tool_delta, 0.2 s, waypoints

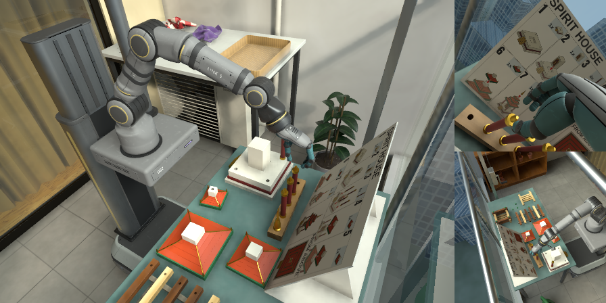R 147 549 579, 0 100 0, 86 0 -52, 29, tips 13 18 105, 18 60 106, 3 60 106. Camera 708, -5 66 75, 100 8 0

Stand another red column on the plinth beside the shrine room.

R500499514500500500501t500500500i500500500m500501500
